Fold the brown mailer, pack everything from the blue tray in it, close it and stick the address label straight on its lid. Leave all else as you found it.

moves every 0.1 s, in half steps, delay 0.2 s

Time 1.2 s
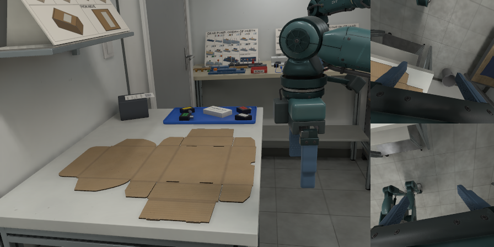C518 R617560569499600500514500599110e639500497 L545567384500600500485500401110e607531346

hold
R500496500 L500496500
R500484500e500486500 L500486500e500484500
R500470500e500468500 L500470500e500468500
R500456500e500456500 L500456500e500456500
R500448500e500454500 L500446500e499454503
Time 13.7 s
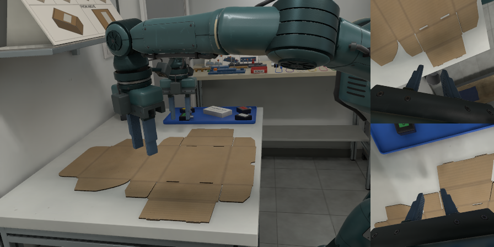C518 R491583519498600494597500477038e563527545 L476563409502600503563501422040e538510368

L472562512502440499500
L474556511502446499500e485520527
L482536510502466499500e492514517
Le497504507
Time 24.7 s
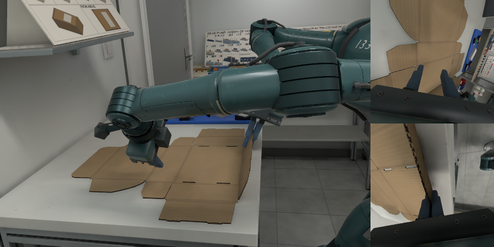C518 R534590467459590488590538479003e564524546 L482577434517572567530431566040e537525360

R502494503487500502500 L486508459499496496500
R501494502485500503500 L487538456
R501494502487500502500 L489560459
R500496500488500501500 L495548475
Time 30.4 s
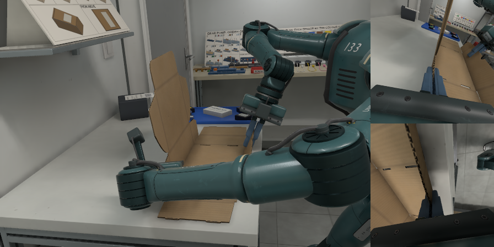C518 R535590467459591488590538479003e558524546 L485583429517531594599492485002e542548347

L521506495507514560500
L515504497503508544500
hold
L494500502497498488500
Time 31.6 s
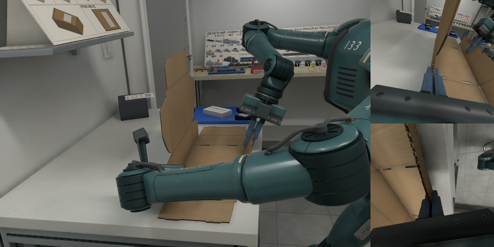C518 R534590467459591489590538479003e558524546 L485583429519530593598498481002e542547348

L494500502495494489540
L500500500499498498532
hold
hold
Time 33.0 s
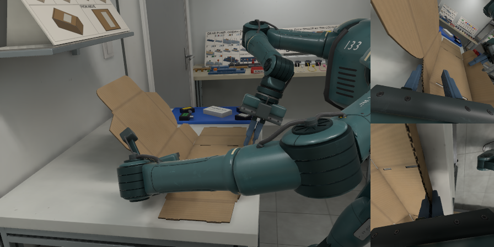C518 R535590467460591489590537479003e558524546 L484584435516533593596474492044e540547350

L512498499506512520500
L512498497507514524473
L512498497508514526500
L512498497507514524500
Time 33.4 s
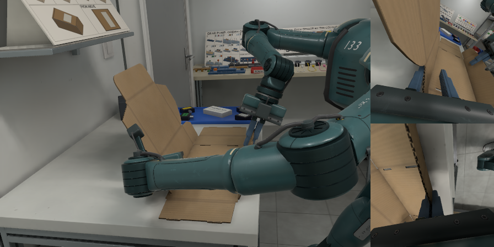C518 R535590467460591488590538479003e558524546 L486584438518532593598484487030e539548351

hold
L502500499501504504497
hold
L500500500500500500495
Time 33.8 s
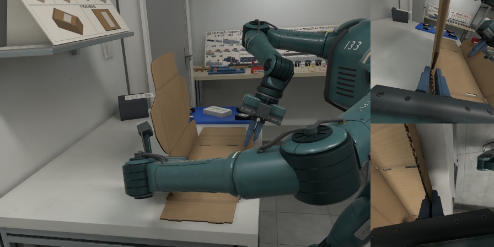C518 R535590467460591488590537479003e558524546 L488583438521531593598500478013e540549350

L501500502500500500495
hold
hold
hold
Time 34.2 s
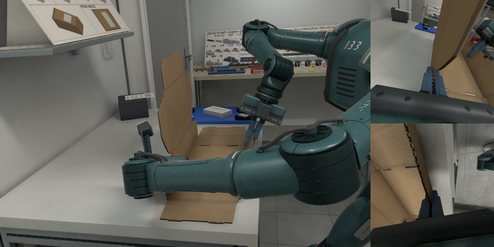C518 R535590467460591488590538479003e558524546 L488583438522531593597500477003e540549350

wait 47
R500500500502500499519 L497504502495500496500
R503494501 L495506503492500491500
R520464501 L497506502493500493500
R534434503501498502500
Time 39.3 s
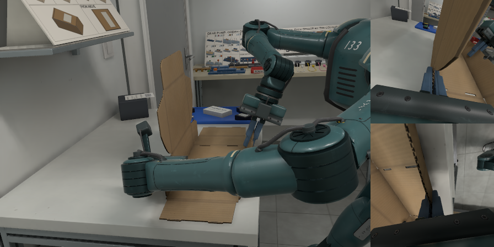C518 R535590467460591489590537479008e558524546 L488583438522532592597497477003e539549351

R523422513497496499500
R502430528492494498478
R473450550478488496500
R454466571465482495500
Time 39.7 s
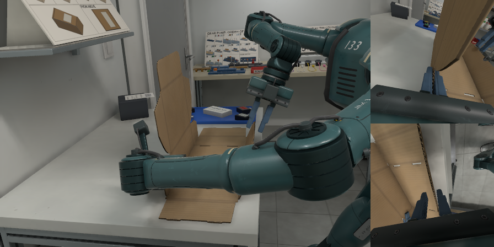C518 R539576469460591487591537480022e561517549 L487584438523533591597494478003e538548352

R447484585461482496500
R446496588460484498500
R445504586463486499500e590556564
R441508584464486500500
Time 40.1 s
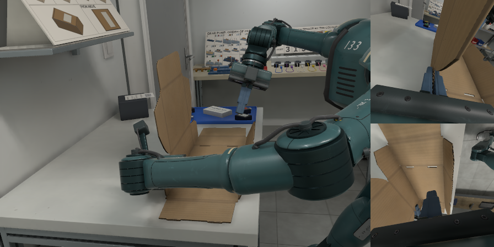C518 R531570484466585461594530483000e578525571 L487584438523533591597494478003e538548352

R434508577461488500500
R426508573458488499500
R418506561463490499500
R415508546471492500500
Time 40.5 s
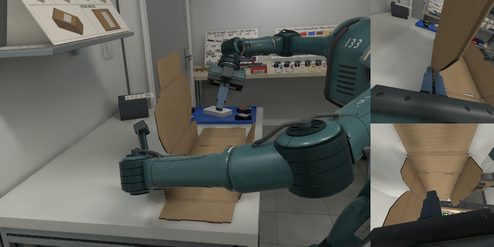C518 R518572501471570435595524483000e593537581 L487584438523534591597494478003e538548352

R412512527483496500500
R416518512
R447528497
R479538488501500502500
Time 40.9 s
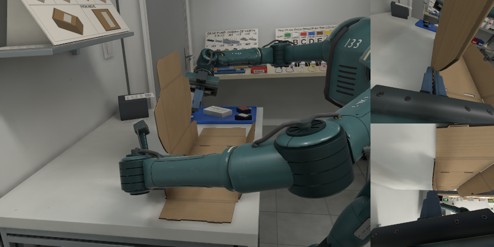C518 R502574510474558423596521483000e587545577 L487584438523534591597494478003e538548352

R498544482
R500540483
R501526487
hold
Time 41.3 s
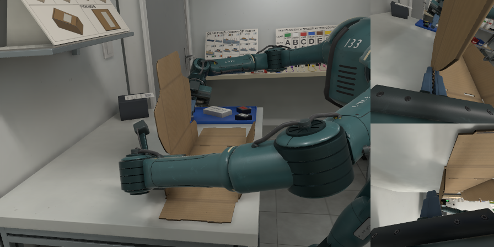C518 R496582508474557422596521484000e581549573 L487584438523534591597494478003e538548352

hold
hold
R516504499499500506500
R529508497500502510500
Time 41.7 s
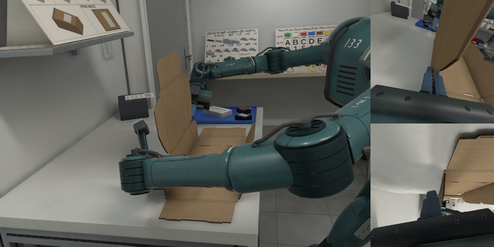C518 R496584507474558423596522484000e581551572 L487584438523534591597494478003e538547352

R534508496502502513500
R530502494503500515500
R528500491504500517500
R525500487504500517500
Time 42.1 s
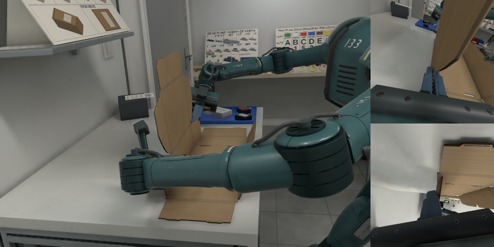C518 R501585506469556423594529483000e587551575 L487584438523534591597494477003e538547352

R526498485506500515500
R524498481509502516500
R523498477512504514500
R524500474515504511500 L498504501499498498490
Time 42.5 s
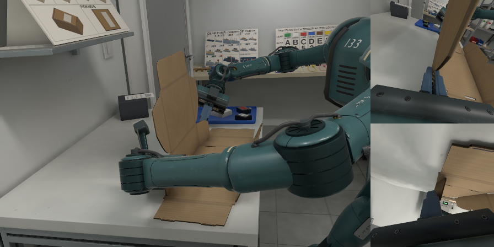C518 R507585504462555426590541484000e593551579 L488584438524534591597494477004e538548352

R520498469520506511500
R517500461521508510500
R510500454526512509500
R501502448533516509500
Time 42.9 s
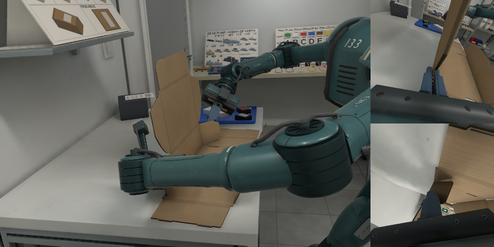C518 R511585498454560435585550486000e595547580 L488584438524534591597493477004e538548352

R489500442539524504500
R475500439542528501500
R449502440535524498500e386480408
R432506450522516497500e408482412
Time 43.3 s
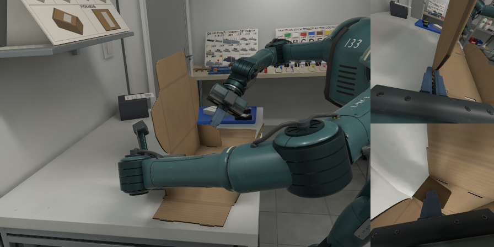C518 R511585487444572458582557489000e584543575 L488584438524533591597493477003e538548352

R448506470512508497500e446490442
R485500493e484492484
R532480519498502487500e517482518 Le502500496
R571462536494502473500
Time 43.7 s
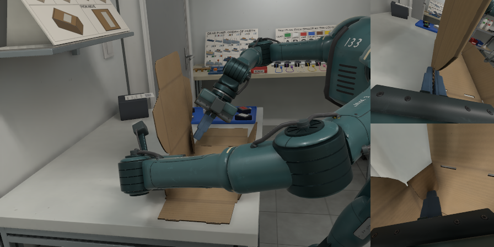C518 R501586478443578475582557490000e565540559 L487584438523533591597493478003e538547352

R588452551490498468500
R593458558488496469500
R591466559486496473500
R596474551484496477500
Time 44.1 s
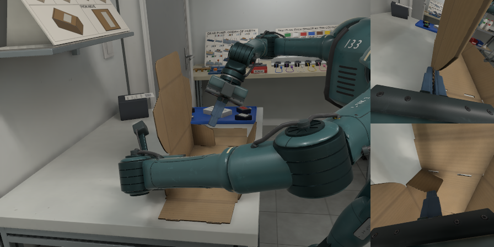C518 R515578486457585471590541487000e572535566 L487584438523533591597493478003e538548352

R610488533485496481500
R624502514485496486500e589504545
R612512503488496489500e581502537
R588520500490498492500
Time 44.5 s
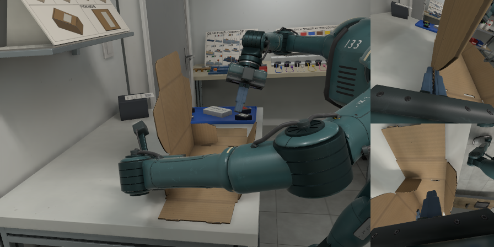C518 R536573494470587460595527485000e589535579 L487584438523533591597493478003e538548352

R543548499
R507572500497500499500
R478562500499498503500 L500504500
R459530504502498506500
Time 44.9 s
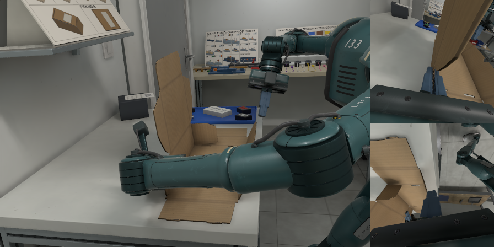C518 R551578494473585455596522485000e602536584 L487584438523533592597493478003e538548352

R429500505503500508500
R407484503503502508500
R408482479508502502500
R426488449514504495500e389480440
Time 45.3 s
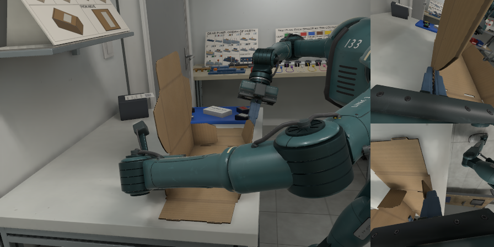C518 R540586495470584456595527486000e598541583 L487584438523533592597493478003e538548352

R455496424516504489500
R482504413517504486500
R513516413513504487500
R533526424508502490500
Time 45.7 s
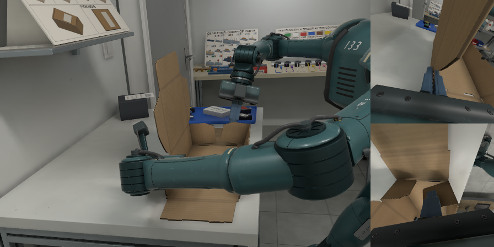C518 R527584484474590465596523486000e578538572 L487584438523533592597493478003e538548352

R530520455
R513508484501500497500
hold
hold
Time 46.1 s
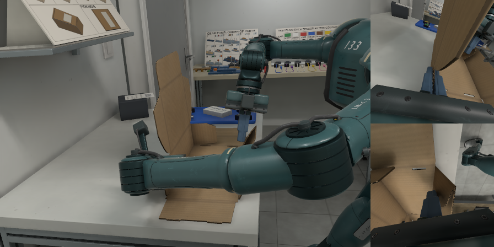C518 R531588471479593470598517486000e565537559 L487584438523533591597493478003e538548352

hold
hold
R497502499
hold
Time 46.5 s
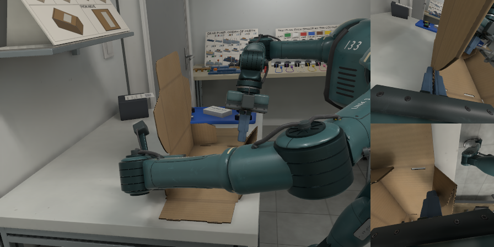C518 R531588471480593470598517486000e565537559 L487584438523533591597493478003e538548352

hold
hold
R490464517494502499500
R481426535488504496500
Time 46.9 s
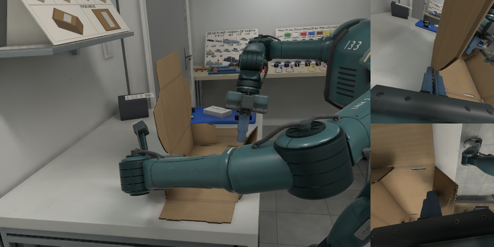C518 R531588471480593470598517486000e565537559 L487584438523533591597493478003e538548352

R475406544483506497500
R478412546482506495540
R495446564485506493540
R513480586489504491540
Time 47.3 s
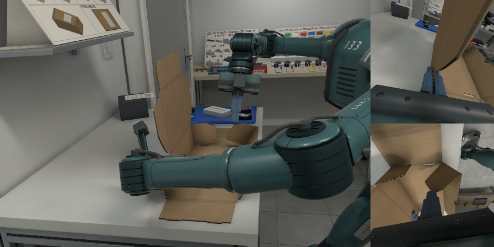C518 R527573478480590462597514481000e570534564 L487584438523533591597493478003e538548352

R527500596489504491540
R532504597489502491540
R539508592487500492540
R545514590484500494540 L500502500498500501500
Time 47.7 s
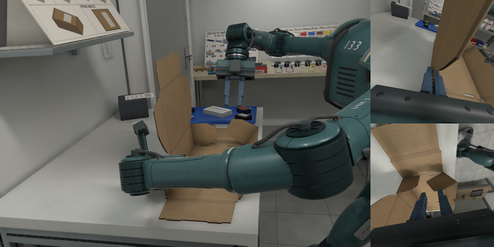C518 R531568495484587454597506477030e583535575 L487584438523533591597493478003e538548352

R553524587482500498540e625510540 L499502498501500502500
R558534584481500501540 L501498497506500501500
R554542575484500501540 L499496496508500502500
R544552564488498501540 L499494496510500500500
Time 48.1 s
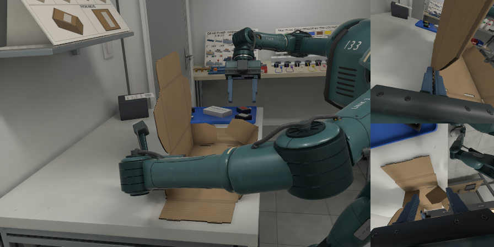C518 R539571512486582445597501477061e607539585 L487584438523533591597494478003e538548352

R527566547494498502500 L499494496510500500500
R514578534 L499494496510500500500
R505556518 L499494496510500500500
R499522503 L499494496510500500500
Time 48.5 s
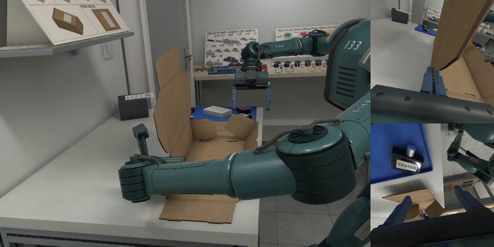C518 R549584527485576437597501477102e626540588 L487583437523527593597495477003e539549351

R491508472
R486506444498500501500
R486482437487502509500
R489450445475502517500
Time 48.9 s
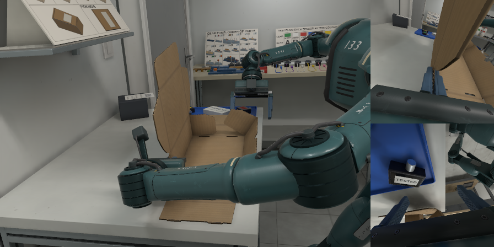C518 R548590525485577438597501477110e626541587 L487582437523523595597496477003e540551351

R487444439482506520500 L501502502498500501500
R482458425497508517500 L502504506497498502500
R478474415517514518500 L499506506492498503500
R480484414530522518500e413494490 L500504507494498502500
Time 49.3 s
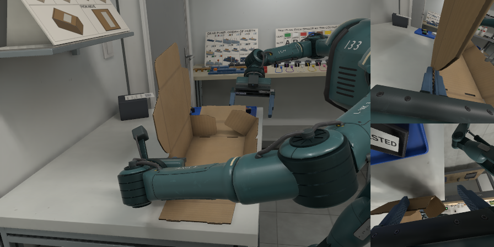C518 R545581512475567431596509473110e624542587 L487582437523524594597496477003e539551351

R481492419536528517500e385492482 L502506506494498502500
R478494425539530517500 L502506506492496503500
R477496438533528516500 L499506503492496503500
R482498452528524512500 L499506503492496503500
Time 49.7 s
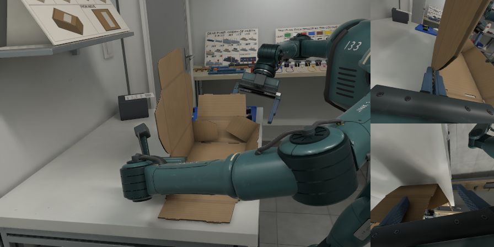C518 R541579495457577452589526463110e607541585 L488583438522529593598496478003e539550351

R491500472517516508500 L499504503494498502500
R495500489
hold
hold
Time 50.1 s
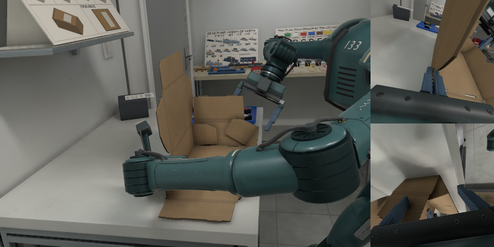C518 R538578486446580473580540456110e582541574 L488584438521533592598496479003e540548350

hold
R498502494
R498500487
R499500484
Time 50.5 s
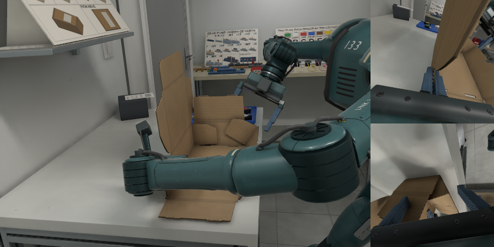C518 R538578486446579473580540456110e581541574 L488584438521533592598496479003e539548350

R497500485500498500491
R493500493501498504500 L500504500498502504500
R488500501503500508482 L502504499498504504500
R488500503502498511500 L500504500498502504500
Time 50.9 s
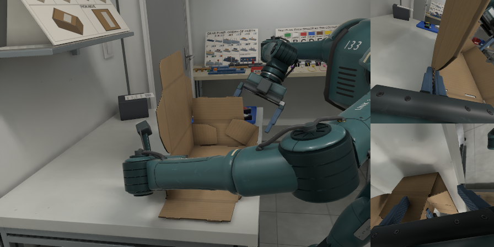C518 R537578483446579473581540457106e578541572 L488584438521533592598496479003e539548350

R485500503502498511489 L500504500
R484498501504496509500 L500504500497504502500
R481498501505494507488 L500504500497506502500
R481498501506490505500 L503504501497508502500
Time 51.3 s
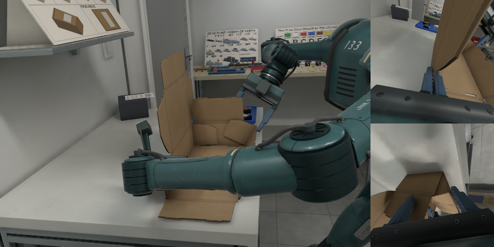C518 R534578484440576474578547458082e579542572 L488584438522533592597498478003e539548351

R482496498506488505487 L503504501498508501500
R481496496506486505500
R480498492507486503500
R484504484511494498500e470484474
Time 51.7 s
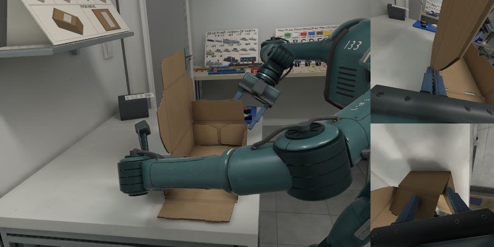C518 R531578484439575473578551464064e579541572 L488584438525533591597498474003e538549352

R488512472517502493500 L505504504497504499500
R490522468519508489500
R494528473516510489500
R494522485510506493500
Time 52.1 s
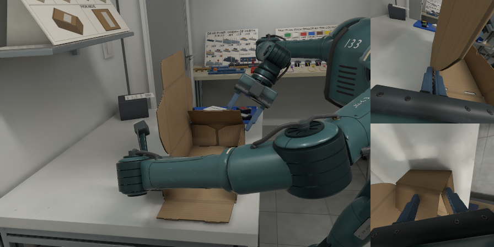C518 R529578480442579479581552472061e573538568 L487584437525533591597499474003e538548352

R495512493504502495500
hold
hold
R504512495501492487511 L506504505499502498500
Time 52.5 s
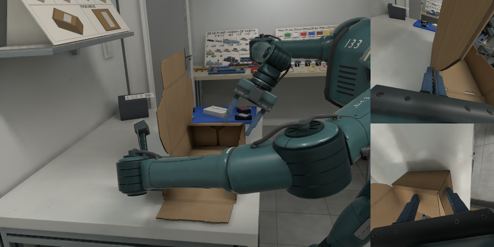C518 R528580478445582487582551472061e566537560 L487584437525534591597499474003e538548352

R511514495503486476518 L506504505499498498500
R509512499508476473500 L505504507499496498500
R503512505515466475506 L505504507499496498500
R501510516521448478500
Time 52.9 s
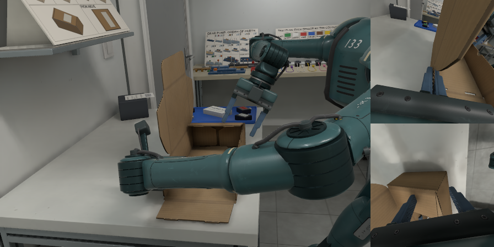C518 R530581478453587486587543478079e566536560 L487584437523534591597499476003e538548352

R500510524525432480496
R495510525523424487500
R492510520516426491488
R485508517510426493500
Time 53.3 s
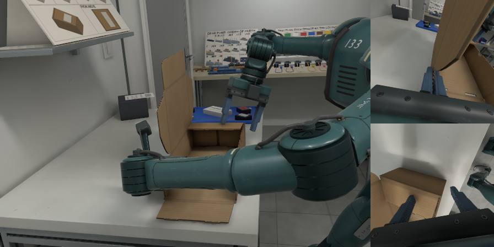C518 R530580482469594485592533520077e567533561 L487584437521534592598499478003e539548351

R480510514507424493485
R474510508505426497500
R475510503502428499479
R473510496498430504500
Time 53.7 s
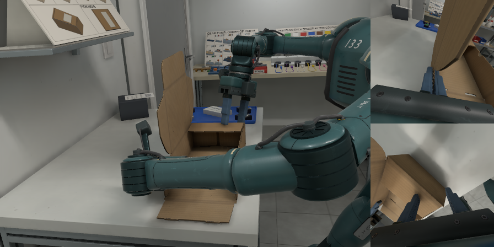C518 R527580485481595477569530566055e570533564 L487584438521534592598498478003e539548351

R473512492495432506497
R481526494502450503500
R494536495514472500500
R501542497527490494500
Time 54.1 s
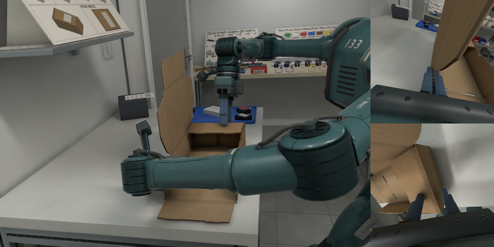C518 R522580484491594467529534589042e569537564 L487584438521534592598498478003e539548351

R502540499533498492500 L503504505498500501500
R500536500538500491500
R499532503540500492500
R500526507540500492500
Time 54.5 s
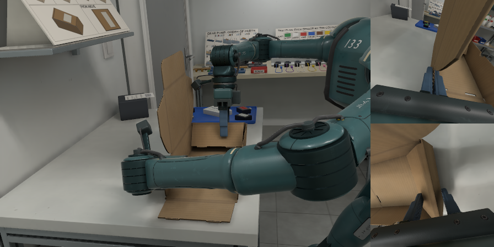C518 R522586483496598481522519596043e563536557 L488584438522534592597498478003e539548351

R501522509539500493488
R502512513525500495500
R502502513509502499480
R504500517
